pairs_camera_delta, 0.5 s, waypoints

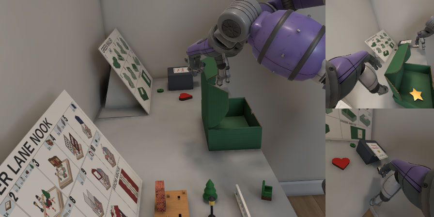R 241 -134 1311, 5 91 41, -45 -35 82, 80, tips 15 -1 124, 24 94 125, 7 94 126, -10 40 66. L 117 -86 819, 13 73 67, 68 42 -60, 62, tips 15 -8 124, 24 -85 125, 7 -85 125, -10 -40 67. Base. Camera 1273, -7 -91 -40

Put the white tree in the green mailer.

R: position x=-21 y=-28 z=+118 rotation rx=+2.1 ry=+24.8 rz=+10.2 grip=+1 thumb thumb_x=+0 thumb_y=+0 thumb_z=+0 index index_x=+0 index_y=+0 index_z=+0 middle middle_x=+0 middle_y=+0 middle_z=+0 ring ring_x=+0 ring_y=+0 ring_z=+0 | L: position x=+0 y=+0 z=+0 grip=+1 index index_x=+0 index_y=+0 index_z=+0 middle middle_x=+0 middle_y=+0 middle_z=+0 ring ring_x=+0 ring_y=+0 ring_z=+0
